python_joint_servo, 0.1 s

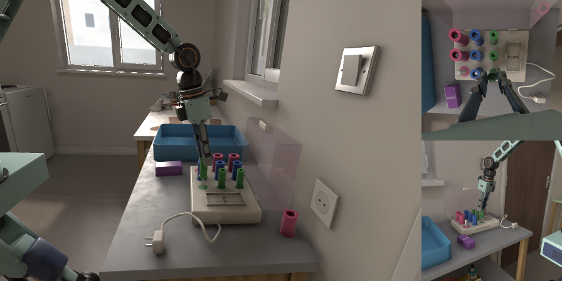R joints -18 24 -1 103 1 39 0, 551 158 149, 23 7 -97, 29 -96 0, 24. Torso joints 299. Base. Camera 504 -469 415, 9 94 -32, 100 -8 5
arm.servo_j([-0.314, 0.427, -0.023, 1.801, 0.012, 0.673, -0.007])
arm.gripper.move(0.024)
torso.move(0.299)
base.move(0.000, 0.000, 0.000)

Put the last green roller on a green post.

arm.servo_j([-0.315, 0.464, -0.023, 1.825, 0.009, 0.612, -0.004])
arm.gripper.move(0.018)
